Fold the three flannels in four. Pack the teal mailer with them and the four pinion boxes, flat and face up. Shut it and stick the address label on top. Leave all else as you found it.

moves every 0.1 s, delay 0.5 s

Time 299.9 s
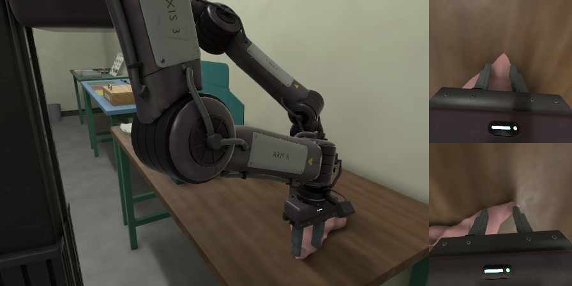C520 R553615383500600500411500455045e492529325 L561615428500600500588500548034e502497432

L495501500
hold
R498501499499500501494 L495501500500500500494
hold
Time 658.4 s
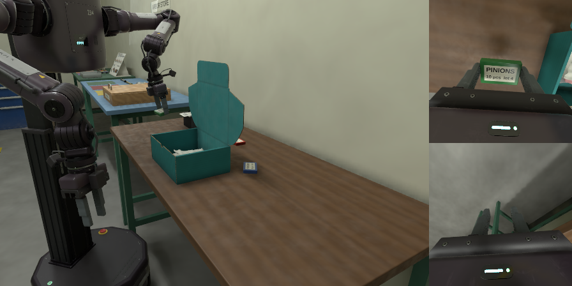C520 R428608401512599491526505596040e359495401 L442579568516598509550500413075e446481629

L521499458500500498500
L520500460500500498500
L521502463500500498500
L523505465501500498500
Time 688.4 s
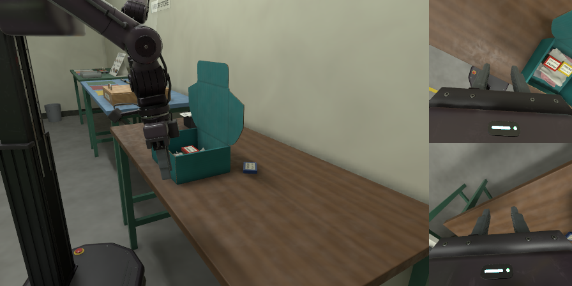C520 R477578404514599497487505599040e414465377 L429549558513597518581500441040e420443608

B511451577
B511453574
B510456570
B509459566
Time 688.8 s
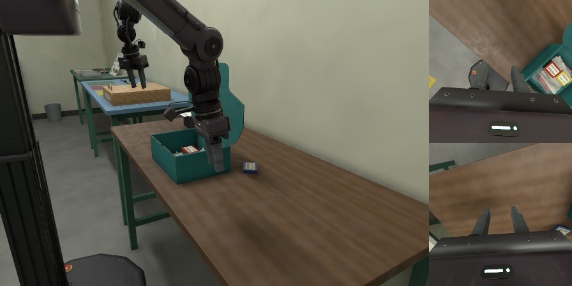C520 R506578415514599500463505593040e451465374 L421549553508597521593500463040e400443599

B508462561
B508465555
B507469548
B505474542
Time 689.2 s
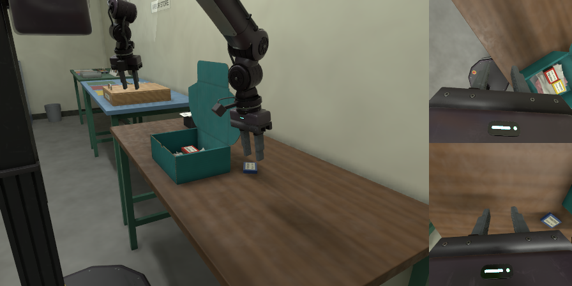C520 R530578433514599504442505581040e487465380 L415549546503597522599500486040e383443586

B504479534
B503483526
B502488518
B501494510
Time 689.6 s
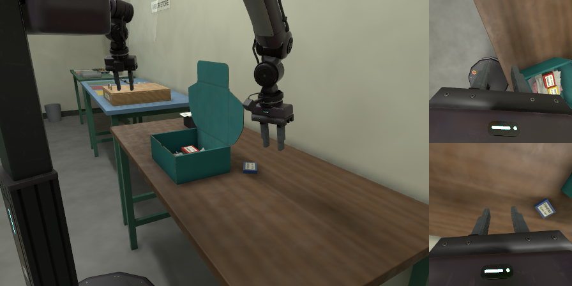C520 R546578451513599506427505568040e514465390 L412549540499597522600500505040e372443573

hold
hold
R498499501500497500504
R499501501499493500507
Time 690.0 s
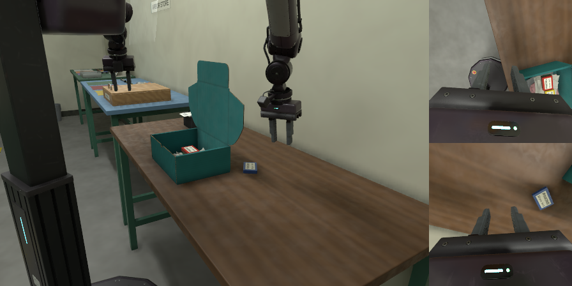C520 R554578462512599508420505560040e528465398 L410549536496597522599500516040e367443565

R500503501499491501500
R501503502499490501510
R500503503499488500500
R499503504499486500506
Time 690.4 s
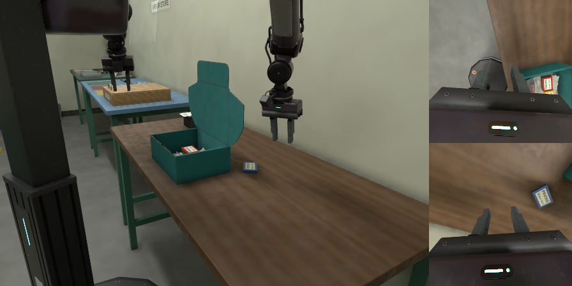C520 R555578464512599508419505559040e530465400 L410549536496597522598500518040e367443563

R499503504499485501500
R500503504499485501503
R500504504498484501500
R499505504498483501503
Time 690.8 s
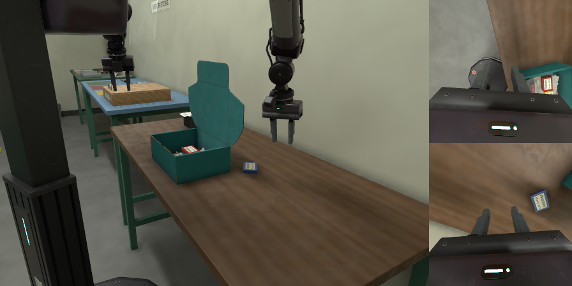C520 R555579465510599508412505548048e531465401 L410549536496597522598500518040e367443563

R499505504498482501500
R499505504499482501504
R499505504499482501500
R498505505498482500503
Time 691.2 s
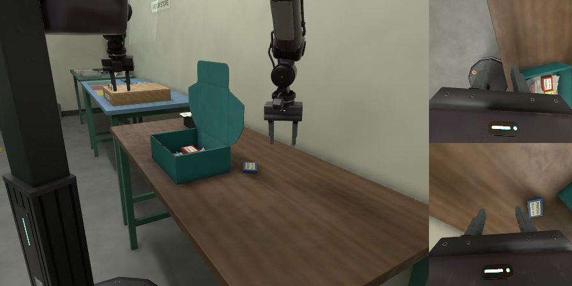C520 R555581467507599508404504527057e531466404 L410549536496597522598500518040e367443563

R498504505498482500500e502501517
R497504504499483501503e502500516
R497505504499484501500
R497505503498484501503
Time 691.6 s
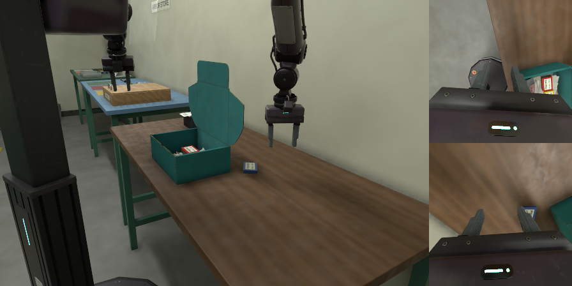C520 R556584469503600507400503499064e532468409 L410549536496597522598500518040e367443563

R496504504499484501500
R496504504501484501503
R495505504501484501500
R495505504501484500503
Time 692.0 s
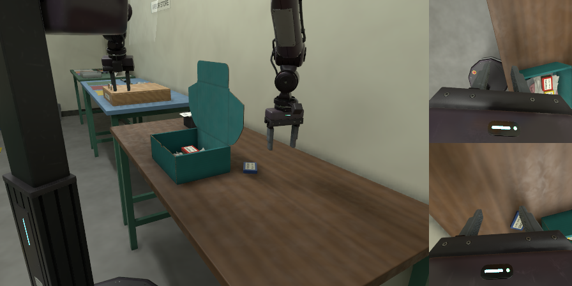C520 R555586471500600505404501472070e533468415 L410549536496597522598500518040e367443563

R494505506501483500500
R494504506501482501503
R494504506501483501500
R493505507501483501503
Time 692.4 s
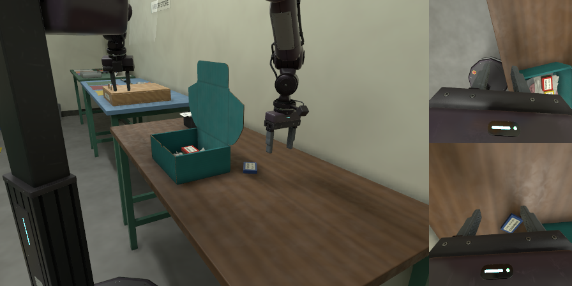C520 R554589473497600504414499449076e533470419 L410549536496597522598500518040e367443563

R493505507501483501500
R493505507501484501500
R492505507501485501500
R492506508500486500505
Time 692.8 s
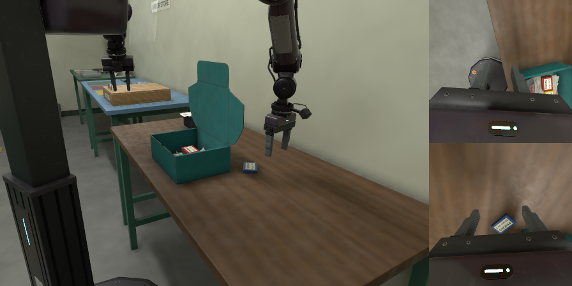C520 R553592475495600504431499428082e533471423 L410549536496597522598500518040e367443563

R492506508500487500500e497503519
R491506508501488501503
R492506509501490501500
R491508509501491500500
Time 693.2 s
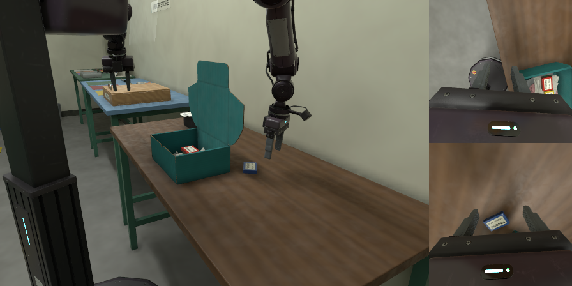C520 R550594479492600504452499413085e532472427 L410549536496597522598500518040e367443563

R488509511500493500500
R484510512500494500500
R482511513500495500500
R481512512500495500500
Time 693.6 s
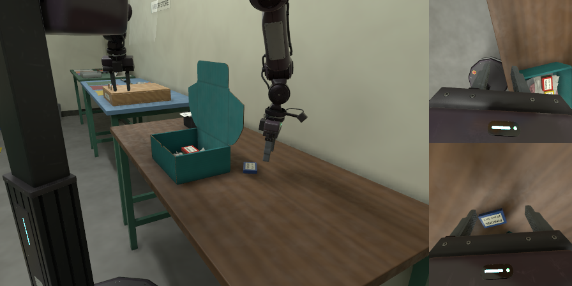C520 R547598483490599503471500404093e531473433 L410549536496597522598500518040e367443563

R483511511500496499500
R486508509500497499500
R491504504
hold
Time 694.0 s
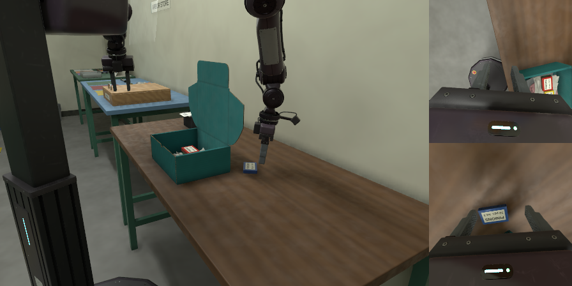C520 R542602488489599502482500402093e529476440 L410549536496597522598500518040e367443563

hold
hold
hold
R499501500
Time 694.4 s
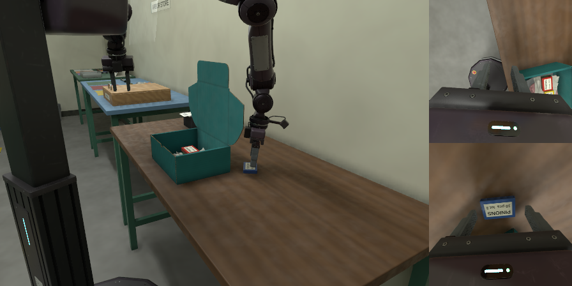C520 R535607493490599501488500401093e526481445 L410549536496597522598500518040e367443563

R499504500
R499507500
R499509500500500500497
R498509499
